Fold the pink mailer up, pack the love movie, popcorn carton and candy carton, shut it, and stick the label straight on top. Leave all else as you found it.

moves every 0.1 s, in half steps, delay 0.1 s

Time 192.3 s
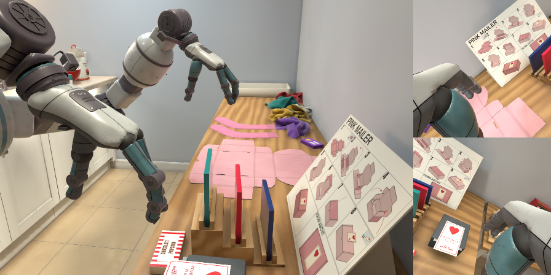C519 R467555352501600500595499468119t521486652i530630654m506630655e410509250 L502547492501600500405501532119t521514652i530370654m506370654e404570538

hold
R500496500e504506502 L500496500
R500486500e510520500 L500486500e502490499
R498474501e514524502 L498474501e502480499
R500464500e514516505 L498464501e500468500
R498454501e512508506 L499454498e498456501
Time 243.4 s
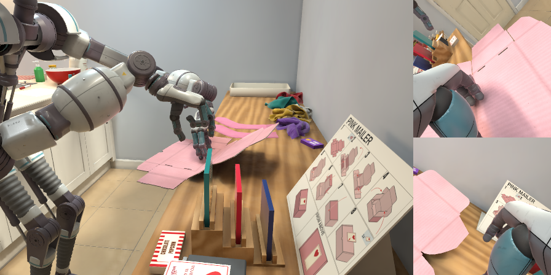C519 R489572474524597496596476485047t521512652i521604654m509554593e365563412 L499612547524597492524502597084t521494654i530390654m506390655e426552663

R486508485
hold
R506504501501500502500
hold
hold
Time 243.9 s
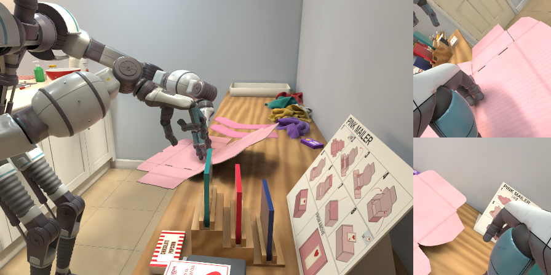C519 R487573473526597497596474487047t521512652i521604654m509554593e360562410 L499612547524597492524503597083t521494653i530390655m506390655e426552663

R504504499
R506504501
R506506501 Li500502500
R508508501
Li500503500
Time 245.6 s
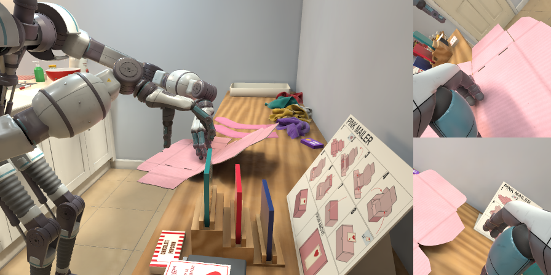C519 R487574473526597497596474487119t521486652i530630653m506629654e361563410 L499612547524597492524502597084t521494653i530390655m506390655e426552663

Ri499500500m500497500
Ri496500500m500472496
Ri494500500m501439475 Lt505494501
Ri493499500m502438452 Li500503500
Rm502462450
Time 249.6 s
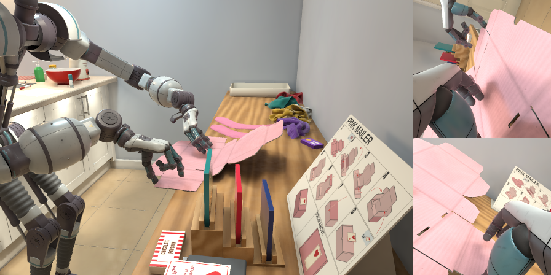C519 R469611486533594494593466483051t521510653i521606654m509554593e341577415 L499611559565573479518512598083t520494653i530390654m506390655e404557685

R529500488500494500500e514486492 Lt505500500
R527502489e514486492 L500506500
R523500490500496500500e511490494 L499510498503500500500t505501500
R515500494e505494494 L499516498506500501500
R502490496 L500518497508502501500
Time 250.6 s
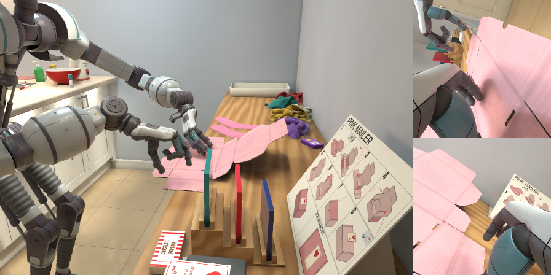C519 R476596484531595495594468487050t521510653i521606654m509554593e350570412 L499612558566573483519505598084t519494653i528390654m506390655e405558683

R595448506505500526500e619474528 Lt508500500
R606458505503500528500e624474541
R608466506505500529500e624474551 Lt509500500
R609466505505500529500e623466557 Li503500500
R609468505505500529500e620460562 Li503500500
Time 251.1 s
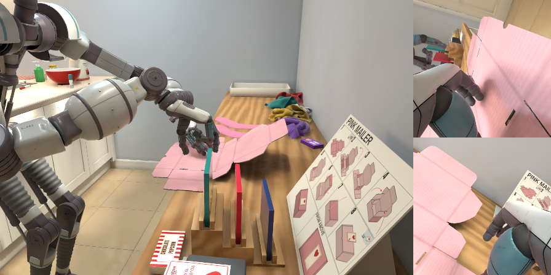C519 R500585486507600499599493486050t521510653i521606654m509554593e381563423 L499612558566573483519506598083t520494653i529390655m506390655e405558683

R610466507503500528500e616454567 Li504500500
R609468508503500528500e613448573 Lt509499500
R609474508504500525500e609442578 Lt509499500
R606486515503500520500
R605502523501500514500
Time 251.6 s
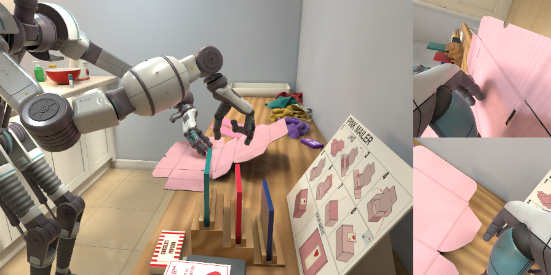C519 R526577488482598504597518487050t521510653i521606654m509554593e410549443 L499612558566573483519506598084t521494653i530390654m506390655e405558683

R601520531 Lt509499501
R597530535
R565528526498502497500 Lt510499501i503501501
R530516510 Lt510499500
Lt510499500
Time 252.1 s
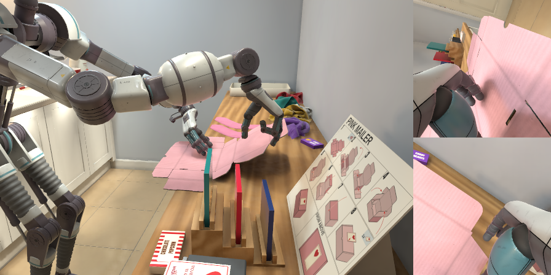C519 R545581496478597503597522486050t521510653i521606654m509554593e424541461 L499612559566573483519506598083t521493653i530390655m506390655e405558683

hold
hold
hold
R509516506t500502499i500497498
R517530510t500505494i500495495 Lt510498501
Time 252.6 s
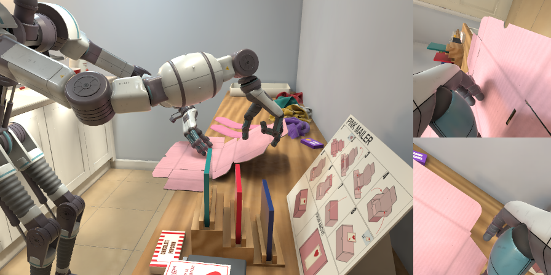C519 R545582495479598503597521486049t521511653i521605654m509554593e423542461 L499612558566573483519506598084t521494653i530390655m506390655e406558683

R520538510t501506492i501494492
R517538510i502495492
R505538506i501496492 Lt510498500
R494538505t501503494i501498495
R483532500t500505497i500498501m500500499 Li503501500
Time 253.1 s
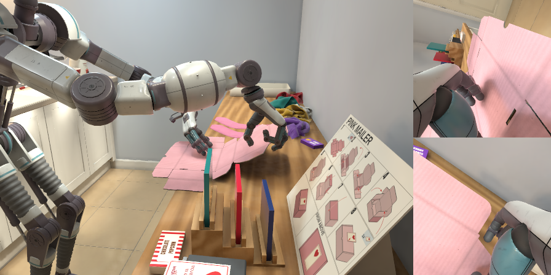C519 R547591497479598503597521486037t523518644i523596642m509554593e424545465 L499612558566573483519506598083t521494653i530390655m506390655e405558683

R475526504t500501498i500501500m499500500e479522476
R468524504t500500498m500500501
R469518506i500501498m500500501 Li503501500
R475504504
R481484504500500497500
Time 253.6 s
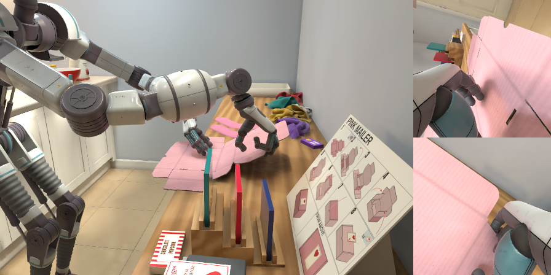C519 R539595498480598503597520486036t523520640i523598641m508555594e418550459 L499612558566573483519506598084t521494653i530390654m506390655e405558683

R475468507499500496500m500500499 Lt510497501i503501500
R465460507499500496500i500498500
R456454508500500493500
R450454507500500490500
R444456509499500488500i500496500m500499500
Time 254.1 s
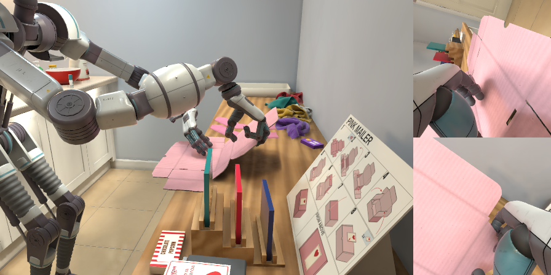C519 R530584500488599502598512485036t523520640i523599642m508555593e412553449 L499612558566573483519506598083t521494653i530390654m506390655e405558683

R438460511498500487500e460514450
R434466512498500484500i501495499 Li502502501
R430472510498500481500 Lt510497500
R428480512497498480500i501495498m500501501
R427486513496498478500i500495498
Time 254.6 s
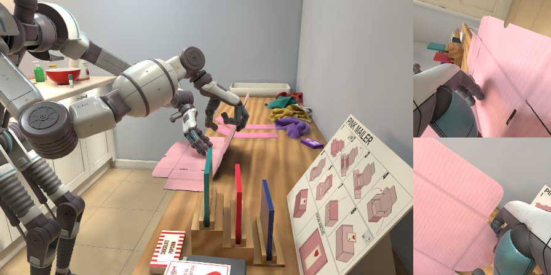C519 R513575502505600499599495485035t523520640i523598642m509554592e399559437 L499612558566573483519506598083t521494653i530390655m506390655e405558683

R425492514497500477500 Lt509497500
R428498512497500477500i500495499e441524462
R453500508 Li502502500
R484502502499500496500i500498500
hold
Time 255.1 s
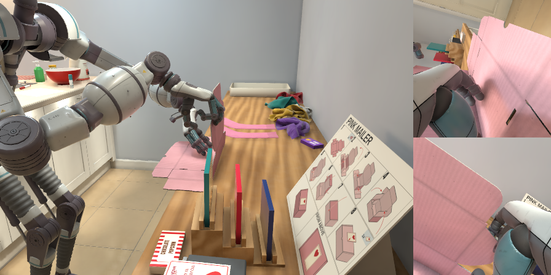C519 R500573504521598497597479485034t523520640i523593641m509554593e388564429 L499612558566573483519506598084t521494653i530390655m506390655e406558683

R506504501i499500500
Rt501502497i500501500
R502504499499500498500t502505494i500502500
R502506499499500496500t501505494 Lt509496501
R500506500499500496500t500504497
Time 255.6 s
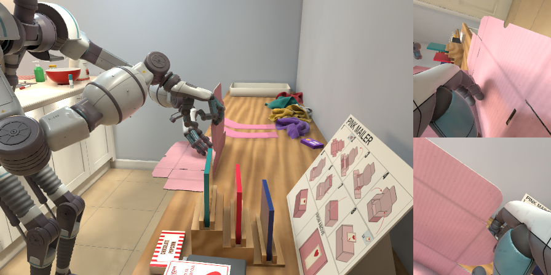C519 R500574504522597497596477485031t524524634i523596641m509554593e388564429 L499612558566573483519506598084t521494653i530390654m506390655e406558683

R500506497499500496500
R500508497499500496500
R499508498499500496500
R499506498498500494500t501501500 Li501503501
R499506498499500496500
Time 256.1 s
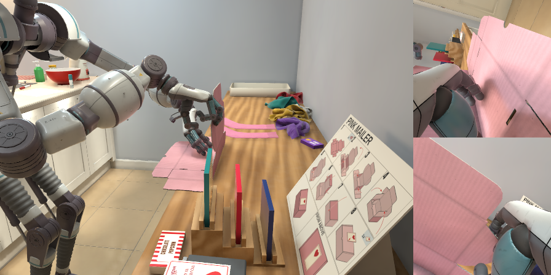C519 R499574504527596496595473486029t524526634i523596641m509554593e385566428 L499612558566573483519506598083t521494653i530390655m506390655e405558683

R499504498499500496500t500501500
R499504498499500496500t500497502i500498500 Lt510496500
R497504500t500502500i501492498m500500497
R498504501500500497500t501509499i502485497m500499496 Li502503500
R498502501500500497500t501514496i503482495m500499496
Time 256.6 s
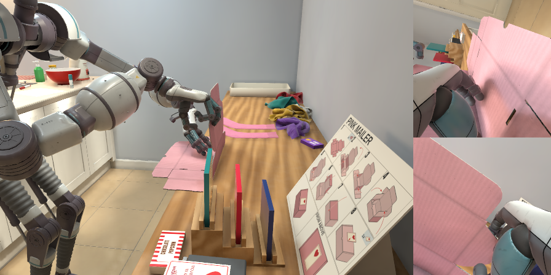C519 R498575504530595495594469486022t525529634i524589640m509554590e383567427 L499612558566573483520506598083t521494653i529390655m506390655e406558683

R497502500500500497500i502487496m500500496
R497502500500500497500t501515495i503485490m500500496
R498502501499500496500t501513496m500500496
R498502501t501510497i502492494m500500496
R498502501499500496500t500506498i501495499m500500496
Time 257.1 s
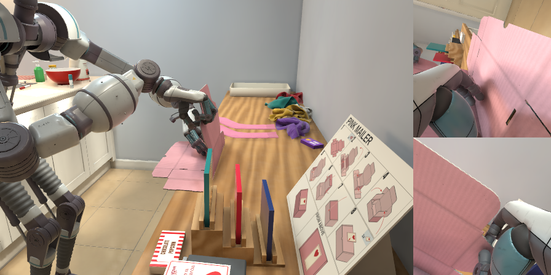C519 R497575504533594495593467486000t526549628i528571630m509554584e382568427 L499612558566573483519506598084t521494653i529390655m506390655e406558683

R497502500t500506498i501494499m500500496
R497502500500500497500t500508498i501492498m500501497 Lt510495501
Rt500509497i501490497m500501498
Rt501510496i502489496m500502498
Rt501511495 Li503503500
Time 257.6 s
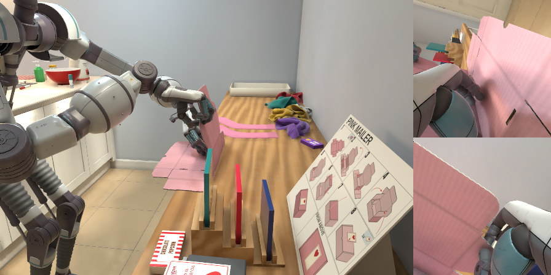C519 R497574504535593495592464486000t526550630i528570633m509555579e380568426 L499612558566573483519505598083t521494653i530390655m506390655e406558683

R502508499499500498500i502488495
R486512501498498494500i502488494
R470518503497498490500t501512495e466512485
R461522505496500485500e458516484 Li502504501
R462524506498500484500
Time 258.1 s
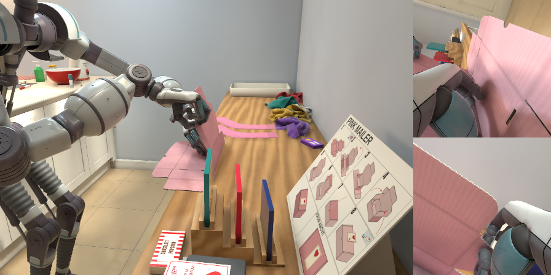C519 R491575504542591494590458487000t526551631i529570634m509556578e375570424 L499612558566573483519505598083t521494653i530390654m506390655e405558683

R464526505498500484500
R466526505498500487500 Lt509495500
R480520503498500491500
hold
hold
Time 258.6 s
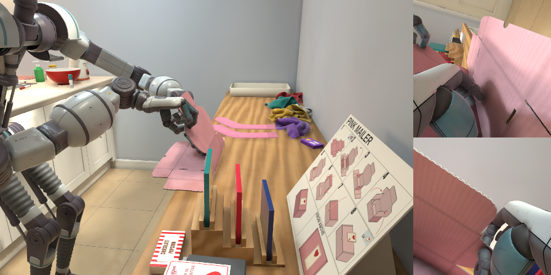C519 R485579506551586493585448487000t526551632i529570634m509556578e366575423 L499612558566573483519506598083t521494653i530390655m506390655e405558683

R504506499 Li502504500
L500516500
L492500503
L484482509
L481470534t507497500
L483466560t499501500i499498500
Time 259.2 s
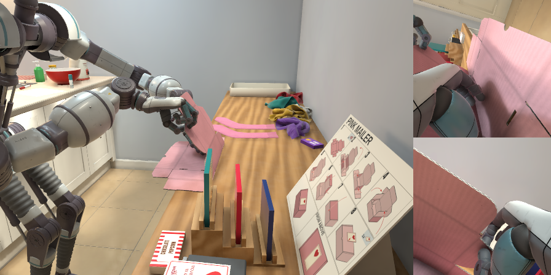C519 R485578505551586493585448487000t526551632i529570634m509556578e367575423 L497610560565574484519505598077t529490653i532394655m506390655e404555687

L485474589t493504500i498497500
L489482601t493504500
L499486608501500504500t495503500
L508486607502500506500
L518484607503500508500e470446543
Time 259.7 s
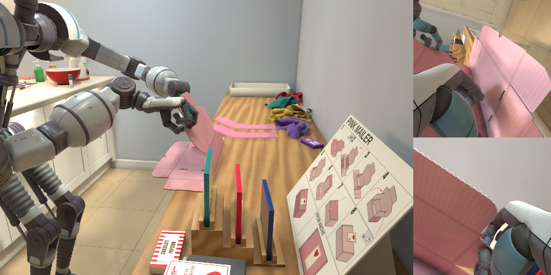C519 R485578505551586493585448487000t526551632i529570634m509556578e367574423 L494603584564575484518505598082t522493653i530391655m506390655e393541702

L526486603502500509500e475454534
R498510501499500498500 L538484599502500513500
R496512501 L548482589504500519500
R494514502499500498500 L562478556508500527500
R494512502500500497500 L574478522511498534500
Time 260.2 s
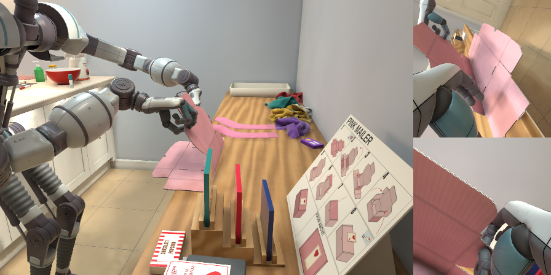C519 R484579506552585492584447487000t526551632i529570634m509556578e365575423 L502599609556582485518505598083t521494653i530391655m506390655e393534705

R494514502499500496500 L582480496512498539500
R493514500 L582480486512498539500e607502416
R493514500499502498500 L581480481513498538500
R493512500500502497500 L576480475514498535500
R493512500499500496500e490502497 L543496445509498526500
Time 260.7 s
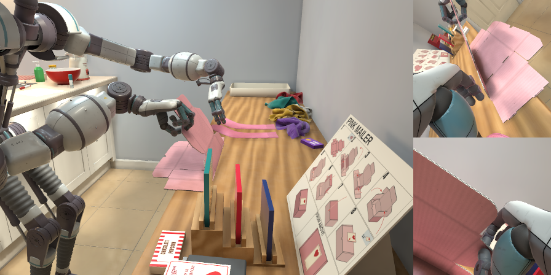C519 R482580506555583491582444487000t526551632i529570634m509556578e362577423 L521593609527596493517502599083t521494653i530391655m506390655e418535685

R491512502 L508512408506498515500
R491512502499500498500 L485524391506498508500e534514452
R492512503500500497500 L483520388504498505500e529512453
L480520394502500503500e525512456
R500506500 L476522403501500504500e520516460
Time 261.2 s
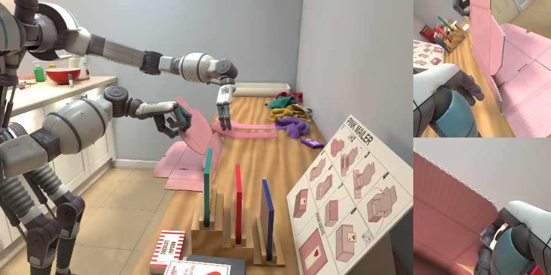C519 R480582507558581491580441487000t526551632i529570634m509556578e360578422 L521596585515599497516500599083t521494653i530391655m506390655e429538670

L466526423e507518477
R500506500498500501500 L462522443e497516492
R496510501498500497500 L469514473
R490516503498500491500 L477512493
R485520504497500490500 L484510502
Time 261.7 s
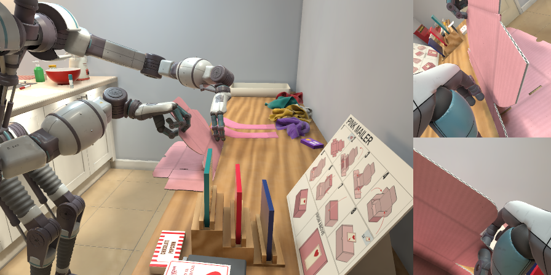C519 R479582507560579491578439487000t526551632i529570634m509556578e358579422 L514601570514599498516500599083t521494653i530391655m506390655e429541668

R485520504498500491500 L485510504
R487518502498500491500t502511494i501487493 L487512502
R487518502498500491500 L485512504
R487518502498500491500 L485514504i501499500
R490518503498500491500 L487516502
